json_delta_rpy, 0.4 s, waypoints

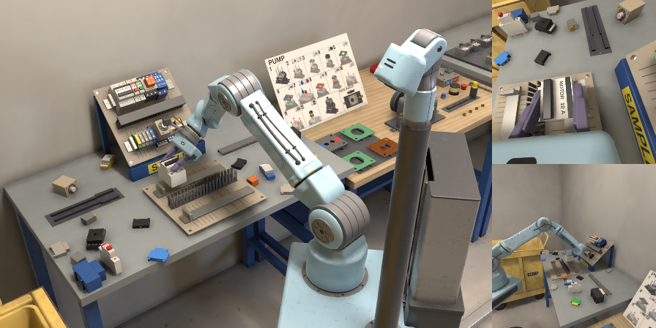R 590 -320 107, 59 61 -53, 74 -68 4, 44. Base. Camera 62 1122 1089, 16 -82 -55, -98 -17 -3

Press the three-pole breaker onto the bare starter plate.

{"arm": {"position": {"x": 1.7, "y": 1.8, "z": -17.4}, "rotation": {"roll": 1.9, "pitch": 1.3, "yaw": -1.6}, "grip": 0.48}, "base": {"forward": 0.0, "left": -0.1, "turn_left": 0.0}}
